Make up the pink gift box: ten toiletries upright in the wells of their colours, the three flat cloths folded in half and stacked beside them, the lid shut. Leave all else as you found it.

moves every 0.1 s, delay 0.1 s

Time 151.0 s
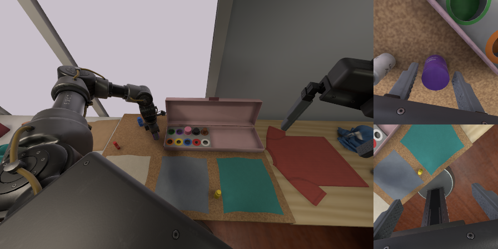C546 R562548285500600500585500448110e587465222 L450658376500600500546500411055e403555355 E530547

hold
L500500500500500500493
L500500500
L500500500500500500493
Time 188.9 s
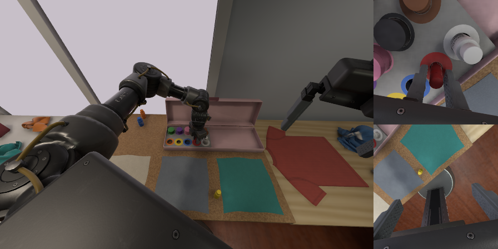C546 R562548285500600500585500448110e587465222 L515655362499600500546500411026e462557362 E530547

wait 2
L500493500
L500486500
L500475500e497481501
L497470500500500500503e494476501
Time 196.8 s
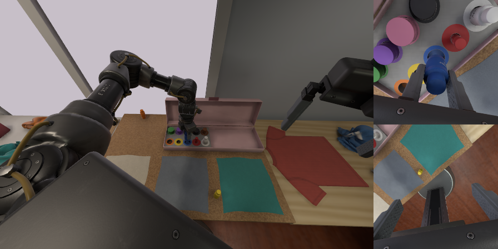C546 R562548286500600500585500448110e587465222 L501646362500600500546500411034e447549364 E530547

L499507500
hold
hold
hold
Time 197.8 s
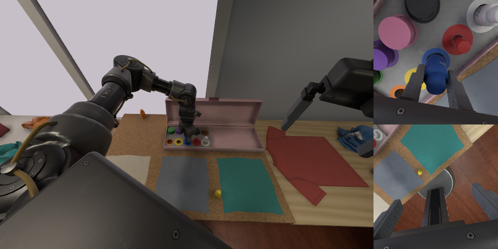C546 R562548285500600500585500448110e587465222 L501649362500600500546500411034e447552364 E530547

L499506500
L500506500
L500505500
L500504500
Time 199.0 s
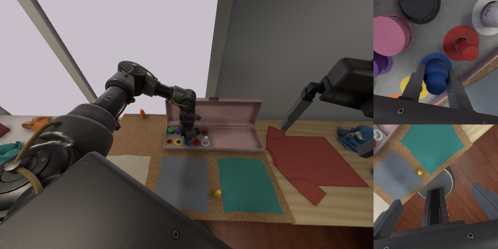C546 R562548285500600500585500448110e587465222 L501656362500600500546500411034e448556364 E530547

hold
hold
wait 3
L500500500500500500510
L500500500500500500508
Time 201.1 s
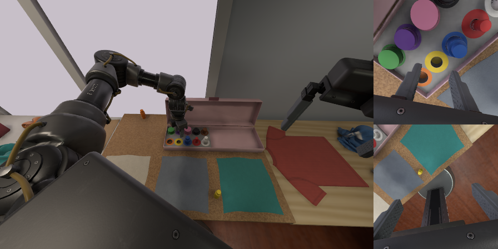C546 R562548285500600500585500448110e587465222 L485641367500600500546500411045e428546362 E530547

L453500513
L453500514500500500503
L454500517
L456500521500500500504
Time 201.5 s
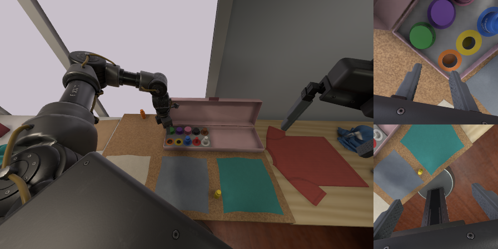C546 R562548285500600500585500448110e587465222 L466641373500600500546500411048e411546358 E530547

L459500526e476498489
L462500530
L467499534
L468499537500499501503
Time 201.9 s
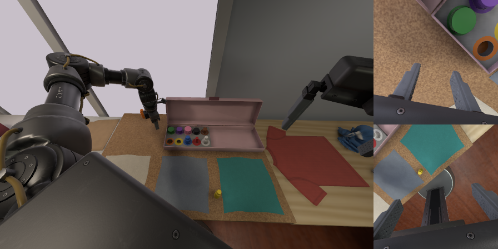C546 R562547285500600500585500448110e587464222 L450640384501600500546499411049e403545354 E530547

L469500538
L470501539
L471500539e511499506
L471500539e515499508
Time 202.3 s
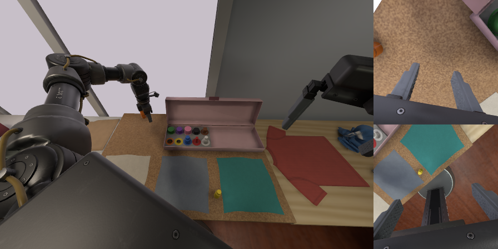C546 R562547285500600500585500448110e587464222 L438640400500600499546499411052e406546356 E530547

L471499539
L471500538501500501504
L474501534
L477504530
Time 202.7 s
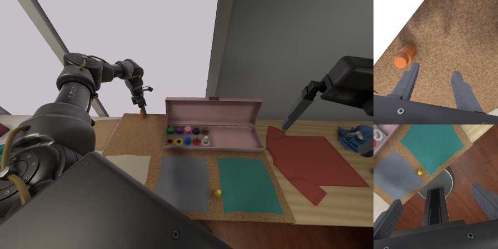C546 R562547285500600500585500448110e587465222 L426640416500600500546500411052e417549360 E530547

L482509524e546532510
L490519515e538536507
L497529507
L499530502
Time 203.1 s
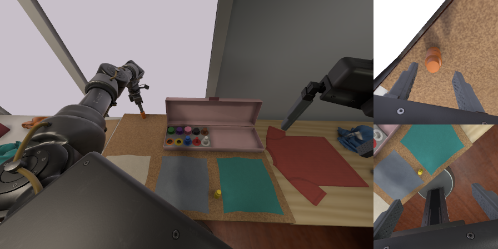C546 R562548285500600500585500448110e587465222 L420646424500600500546500411056e431563363 E530547

L500525501
L500519500
L500512500
L500506500
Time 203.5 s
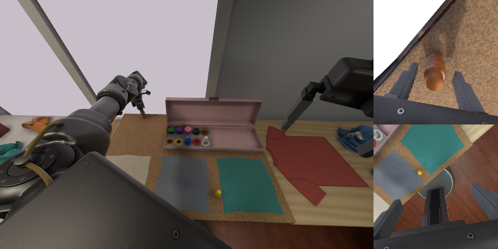C546 R562548285500600500585500448110e588465222 L420655425500600500546500411056e434570362 E530547

hold
hold
L500499500500500499493
hold
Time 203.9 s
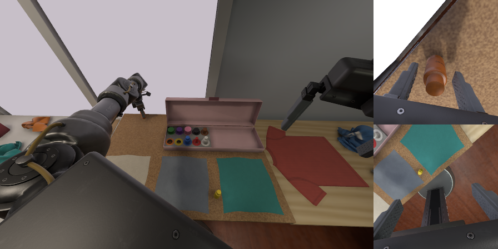C546 R562548285500600500585500448110e587465222 L420656425500600500546500411056e434570362 E530547

L500500500500500500493
hold
L501500500500500500493
hold
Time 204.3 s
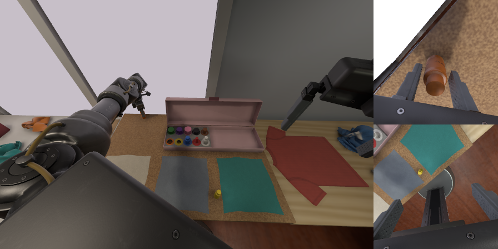C546 R562548285500600500585500448110e587465222 L420656425500600500546500411037e434570362 E530547

L500499500500500500493
hold
L500500500500500500493
hold
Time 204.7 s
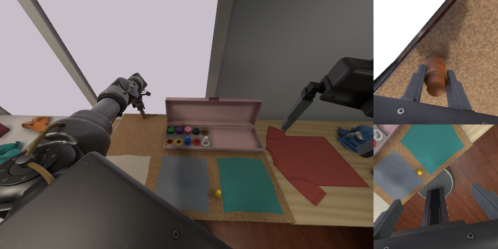C546 R562548285500600500585500448110e587465222 L420656425500600500546500411031e434571362 E530547

L500500500500500500493
L500500500500500500504
hold
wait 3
L500493500
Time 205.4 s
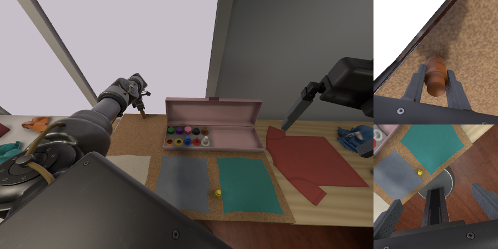C546 R562548285500600500585500448110e587465222 L420656425500600500546500411031e434571362 E530547

L500486500
L500477500
L500472496
L505470488500499500500e469462498
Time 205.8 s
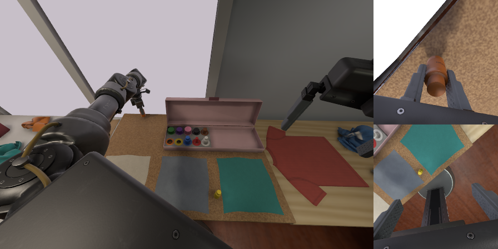C546 R562548285500600500585500448110e587465222 L420649425500600500546500411031e432564362 E530547

L513472479499499500500e453457492
L521480470
L525492462499501500500
L528497460
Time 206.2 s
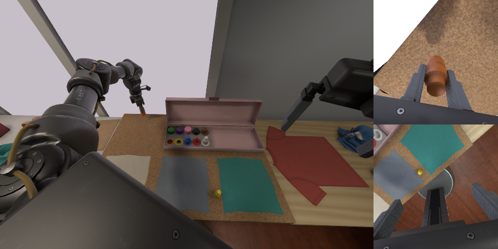C546 R562548285500600500585500448110e588465222 L427641414500600500547500412031e412551358 E530547

L529500460e472493488
L529500460
L528501459
L528501459
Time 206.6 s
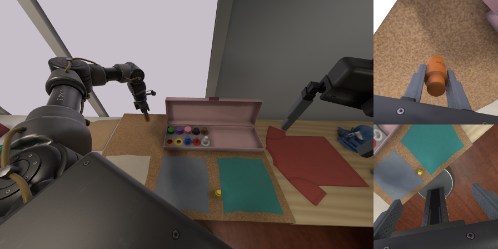C546 R562548285500600500585500448110e587465222 L437640398500600500546500411031e402549354 E530547

L529501460
L532501463
L534501465500500500500
L537501467e514499507
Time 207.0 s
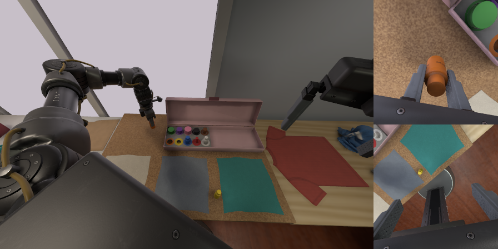C546 R562548285500600500585500448110e587465222 L450640382500600501546501411031e402549354 E530547

L537501468e520498509
L538500471e523498511
L537500473e526500511
L534502477
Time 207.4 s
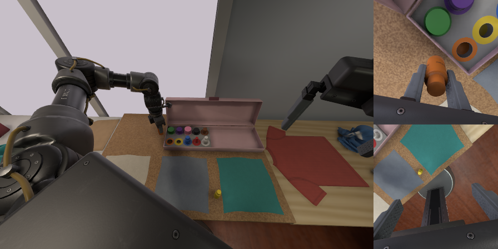C546 R562548286500600500585500448110e587465222 L465641370500600501546501411031e411549358 E530547

L529505481
L520510487
L511515492
L504516496
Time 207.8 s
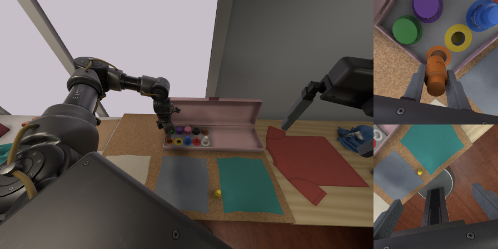C546 R562548285500600500585500448110e587465222 L473645364499600500546501411031e418551361 E530547

L501512499
L500507500
hold
hold
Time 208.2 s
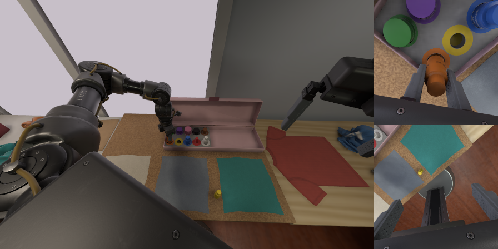C546 R562548285500600500585500448110e587465222 L474648364500600500546500411031e419554361 E530547

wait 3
L500501500
L500502500
L500504500
L500505500
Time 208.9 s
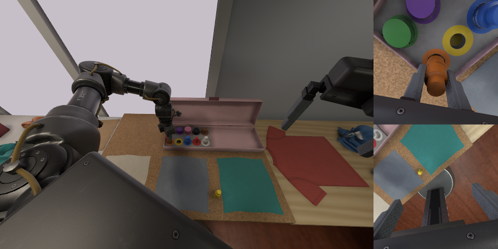C546 R562548285500600500585500448110e587465222 L474649364500600500546500411031e419554361 E530547

L500506499
L500505499
L500505500
L500505500
